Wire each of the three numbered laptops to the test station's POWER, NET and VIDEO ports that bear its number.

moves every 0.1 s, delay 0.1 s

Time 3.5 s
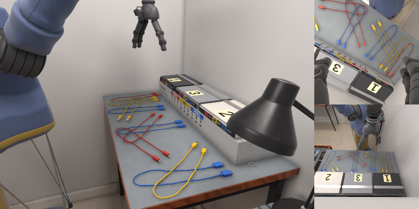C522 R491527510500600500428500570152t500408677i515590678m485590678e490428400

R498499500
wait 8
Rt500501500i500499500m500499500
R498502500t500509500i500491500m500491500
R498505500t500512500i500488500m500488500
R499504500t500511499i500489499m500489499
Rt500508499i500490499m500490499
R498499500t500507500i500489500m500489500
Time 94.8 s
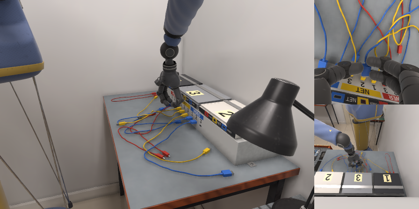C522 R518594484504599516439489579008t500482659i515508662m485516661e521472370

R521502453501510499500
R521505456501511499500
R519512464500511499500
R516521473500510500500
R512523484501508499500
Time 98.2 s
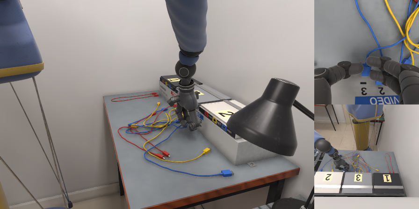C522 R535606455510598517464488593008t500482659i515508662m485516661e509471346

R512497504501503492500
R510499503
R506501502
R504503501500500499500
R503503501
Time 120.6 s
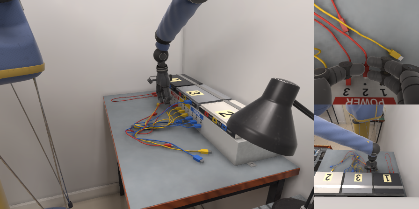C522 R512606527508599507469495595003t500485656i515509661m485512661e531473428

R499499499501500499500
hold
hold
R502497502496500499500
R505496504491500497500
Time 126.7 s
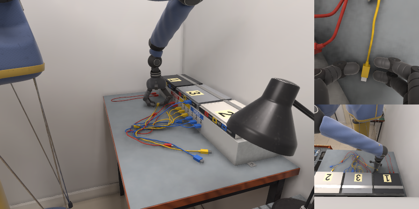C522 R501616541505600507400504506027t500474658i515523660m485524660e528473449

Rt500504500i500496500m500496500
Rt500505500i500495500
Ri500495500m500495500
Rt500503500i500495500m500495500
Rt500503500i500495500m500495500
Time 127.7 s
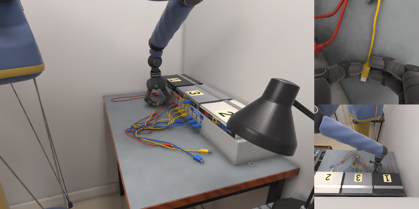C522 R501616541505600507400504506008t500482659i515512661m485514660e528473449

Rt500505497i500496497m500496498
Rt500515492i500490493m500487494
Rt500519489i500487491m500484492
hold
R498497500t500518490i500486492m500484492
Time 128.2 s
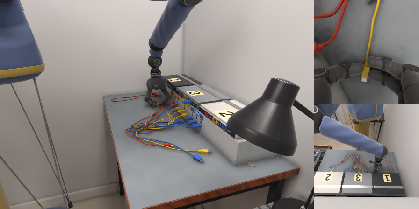C522 R501616541505600507400504506006t500483658i515509660m485514660e528473449

R498492500t500518489i500486491m500483491
R498483501500501500500t500519488i500485491
R494469503500504500500t500520487i500484490m500482490
R489457504500508500500m500481490
R485451506500512500500t500521486i500482489m500480489
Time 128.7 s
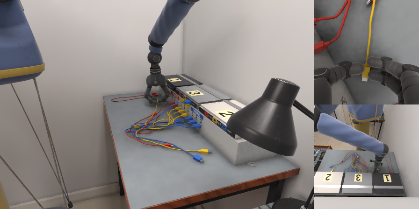C522 R500606541505600507401504510005t500484658i515510660m485514661e529467448

R484450510499515501500t500524483i500480487m500478487
R486457516499523501500t500525482m500477486e497479515
R491465521500532501500i500480486e495483521
R496479524500536501500i500479486m500476486e495494522
R500491524500538501500e495505523
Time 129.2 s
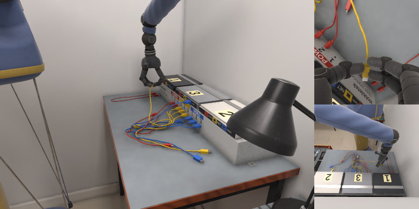C522 R494585549506600505414503550005t500484659i515509660m485514661e527458455

R504500524500538501500e495510523
R506503523501536501500e495513520
R506506517501529500500e496514515
R506507510501520500500e497512509
R503505504501510500500
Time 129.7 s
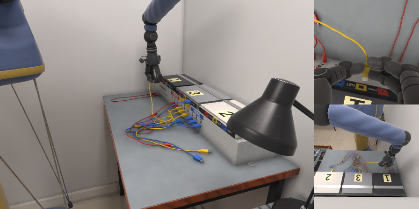C522 R497586559506600502456501590005t500484659i515509661m485514661e525463464

R500502501
hold
R498498500500500499500
hold
hold
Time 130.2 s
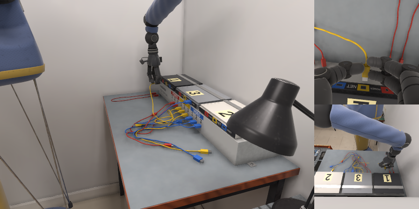C522 R498587560507600502464501593005t500484659i515509661m485514661e525464465

R504499502501500500500
R510499503502500499500e502499495
R512499503502501499500
R511500503502501499500
R508503502
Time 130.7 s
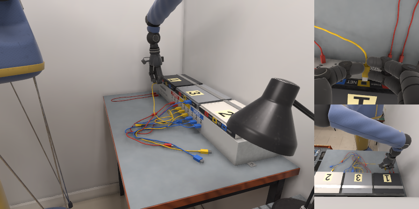C522 R502587562508600504465499594005t500484659i515509661m485514661e525463464

R505502502501500499500
R503503502
R502503501
R502500501
R502498501
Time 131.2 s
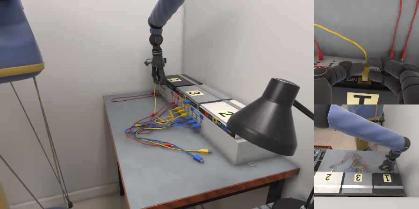C522 R505590563508600505465498594005t500484659i515509661m485514661e525465463

hold
R501498501
hold
hold
R500498500
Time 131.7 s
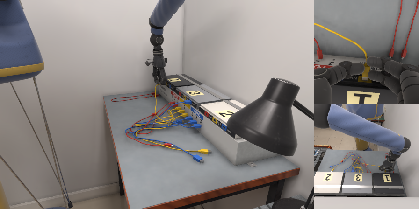C522 R506590563508600505465498594005t500484659i515509661m485514661e525465463

hold
hold
R500498500502500500500
R501498500503500501500
R501498500499500500500
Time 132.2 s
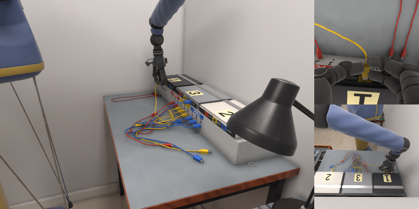C522 R507589563508599507465496594005t500484659i515509661m485514661e526465461

R501498501495500498500
R501498503
R504498503501500500500
R507498502
R508499502
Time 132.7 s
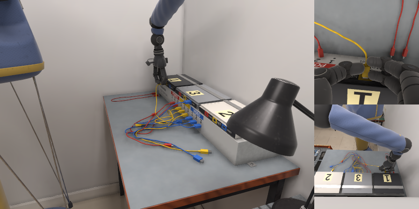C522 R508589563508600505465499593005t500484659i515509661m485514661e525465463

R506499502
hold
hold
R501498501t500523484i500482487m500478487
R499497500t500511492i500494493m500490493
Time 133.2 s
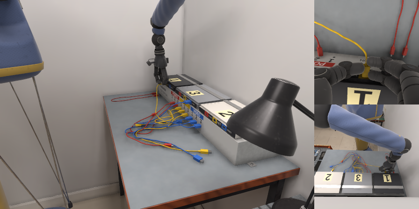C522 R508589564508600505465499594005t500484659i515509661m485514661e525465463

R498494500t500496500i500509498m500504498
R495489502t500491501i500514499m500509498e500495501
R487485516501501501500t500489501i500514500m500510499e498493512
R478487531502502502500t500493500i500508501m500507501e493498524
R475500540502502503500t500498500
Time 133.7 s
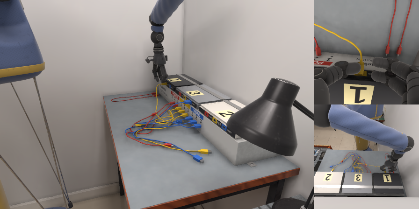C522 R506585568507600506466497594024t500476659i515522660m485522659e525463465

R477516540502502503500
R485529529502502502500t500501500
R491535516m500499500e493525514
R494538507502500500500e494525511
R496536504e495524507
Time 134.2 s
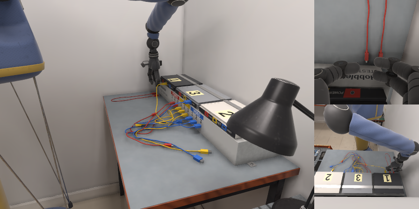C522 R497598584504600508469494595025t500475659i515523660m485523660e519471479

R496528503e496519505
R496520502
R498509501
R499502500
hold
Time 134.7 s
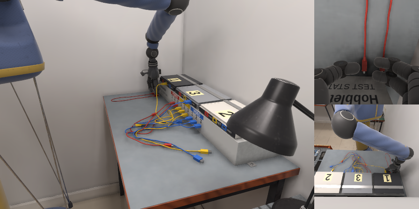C522 R496610585504600509468493595025t500476659i515523660m485523660e517480483

hold
hold
R499506499500493499500
R499512499499486499500t500504498i500497499m500497499
R498513499499489499500t500502500i500498500m500498500
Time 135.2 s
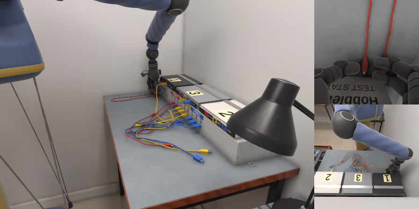C522 R496613585504600509459493591024t500476658i515523660m485522660e516480483

R498509500t500506497i500495498m500495498
R498505499t500499500i500500501m500500501
Rt500499501i500500501m500501501
R499499499500499500500
R499500500m500502501
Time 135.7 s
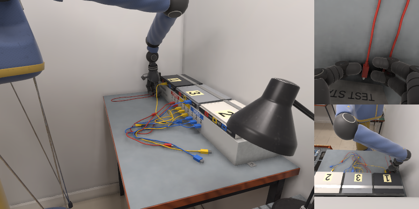C522 R496615584504600509455494589020t500478658i515521660m485520660e516482483

R499500500500500500500m500502501
Rt500504500i500496500m500497501
Rt500505500i500495500m500496501
Rt500505500i500495500m500495500
Rt500504500i500495500m500495500
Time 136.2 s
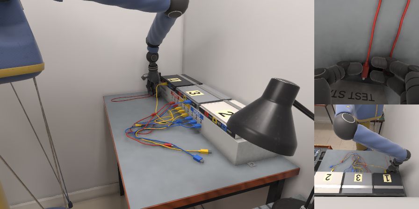C522 R496616584504599509455493589012t500482659i515517660m485516660e516482483

Rt500503500i500495500m500495500
Rt500503500i500495500m500495500
R499499500t500499500i500495500m500499500
Ri500494500m500501500
Rt500501499i500499499m500499499
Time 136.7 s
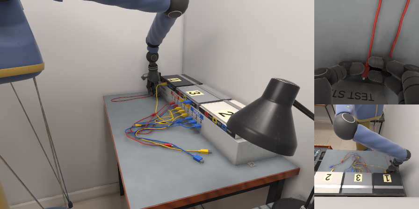C522 R496615585504599509455493589007t500483659i515512661m485514660e516482483

Rt500511494i500493495m500491496
Rt500520488i500486490m500484491
Rt500524483i500481487m500479487
R499498500t500524483i500481488
R499492500i500481488m500478488
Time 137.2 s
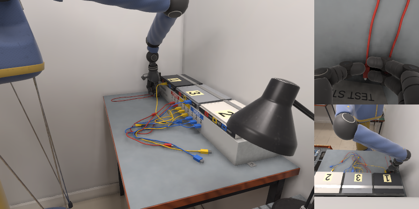C522 R496615584504600509455493589003t500486659i515509659m485513660e516482483

R498483499
R493468496t500524482e504482495
R488456491500501499500e506474492
R484449487e507472489
R483451482499501500500e507475487
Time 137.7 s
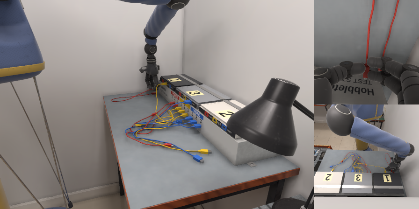C522 R492598581505599510456493589003t500486659i515509660m485513660e519471479

R488457473499502500500
R494466462499503499500
R501480452e514487459
R506491448499502500500e513493456
R509497446499503500500e512498453
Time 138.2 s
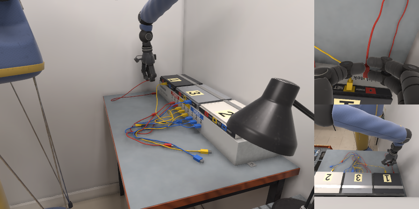C522 R491584560507599509459494591003t500486659i515509660m485513660e526462461

R509501447499503499500e511503451
R512507453500502499500e509505456
R515516461499502499500
R518524474499502499500
R518530487
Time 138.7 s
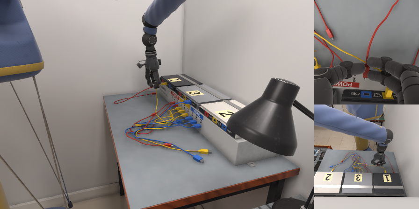C522 R498589539508599509463495593003t500486659i515509660m485513660e530463442

R519532495500501500500
R517531499500501500500e500518496
R513524500500501499500e500511500
R508516500
R504506500
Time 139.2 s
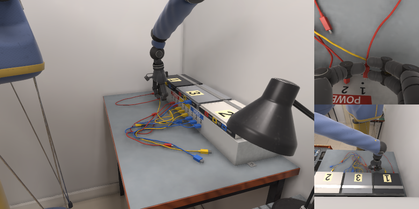C522 R508605537509599508465495593003t500486659i515509660m485513660e530472438

hold
hold
hold
R503500502496500499500
R507500504491501498500
R508500505488501498500
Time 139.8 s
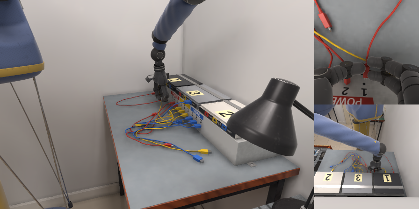C522 R509606537509599506464497593003t500486659i515509660m485513660e530473440

R508499504489501498500
R506500502493500499500
R504502501497500499500
R503503500
R503503500
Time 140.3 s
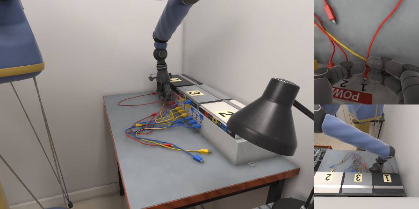C522 R513607538512599492466512593003t500486659i515509660m485513660e527472454

R502501501
R502500502
R502498502
hold
R501498501
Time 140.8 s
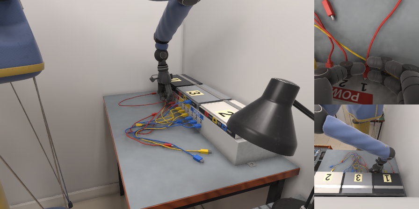C522 R515608539512599492466512593003t500486659i515509660m485513660e527473455

Rt500525481i500480487m500478486
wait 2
R502498502
R504498502
R506498503
R507498503
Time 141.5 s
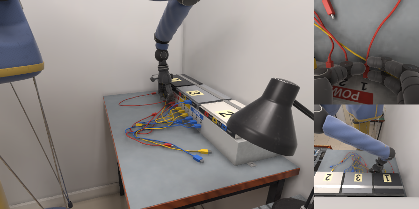C522 R515608539512599492466512593003t500486659i515509660m485513660e527473455

R507498503
hold
hold
hold
R501498501t500524482m500478487
R498498501t500517487i500488491m500485491
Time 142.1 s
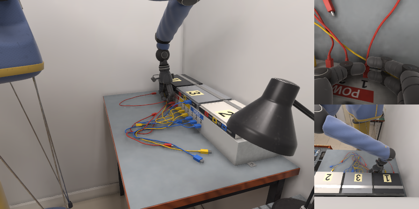C522 R517608539512599492466512593003t500486659i515509660m485513660e527473455

R497494501t500502495i500502497m500499496
R496487500t500492500i500512500m500508500
R494468501501499500500t500490500i500514501m500510500e502481495
R491452505501498501500t500489502i500513502m500510502
R486447516502496501500t500495501m500505501
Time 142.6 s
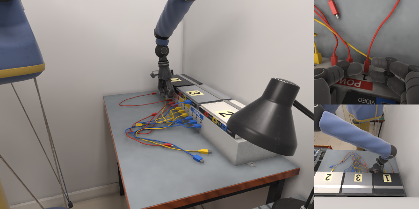C522 R515600540512599493465511593019t500478658i515520660m485520660e528469453

R481453528502495501500t500499500i500501500m500501500e496474516
R474471541502495502500e490471536
R470487551502495502500e486483548
R467497553502495501500i500499500e485498547
R466497553503495501500i500499500e484503545
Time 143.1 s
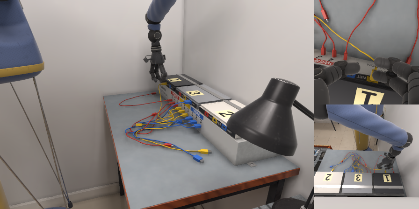C522 R501584562510600498456506589025t500476658i515523660m485523660e522455471

R466500551503495502500
R468500551503496502500
R475512546502496501500
R484522541502496501500e484518534
R496530529503497501500
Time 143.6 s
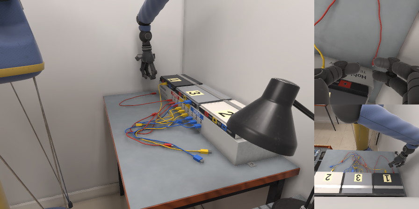C522 R487589588507600502449502586025t500476658i515523660m485523660e512461493

R504535518e495534509
R509538510502498500500
R510535507
R508525506
R503519504501499500500
